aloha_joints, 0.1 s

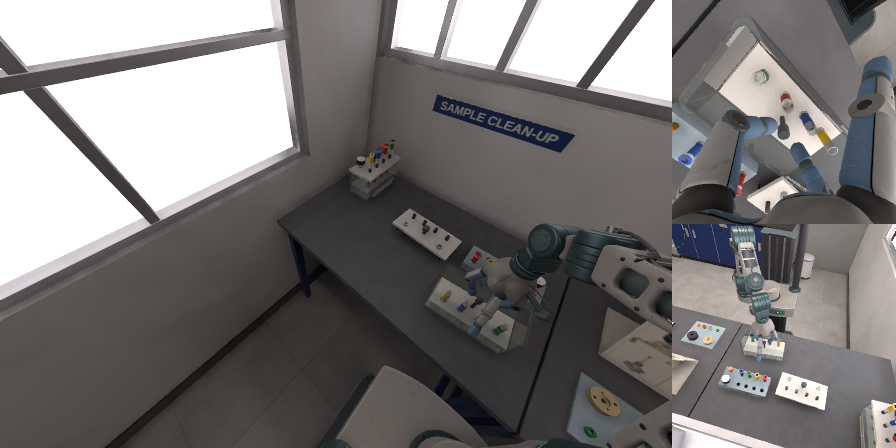R joints 44 -75 12 114 -6 54 -58, 462 79 126, -3 5 -100, -6 100 5, 32, tips 0 -25 157, 121 0 141, 0 26 157, -121 0 141. Torso joints 585. Base. Camera -2 215 734, 49 44 -76, 67 -74 0
[0.768, -1.305, 0.213, 1.983, -0.098, 0.948, -1.015, 0.20, 0.000, -0.025, 0.157, 0.121, 0.000, 0.141, 0.000, 0.026, 0.157, -0.121, 0.000, 0.141, 0.585, 0.000, 0.000, 0.000]

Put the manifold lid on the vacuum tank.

[0.756, -1.288, 0.166, 1.949, -0.111, 1.031, -1.004, 0.20, 0.000, -0.025, 0.157, 0.124, 0.000, 0.139, 0.000, 0.026, 0.157, -0.123, 0.000, 0.139, 0.585, 0.000, 0.000, 0.000]
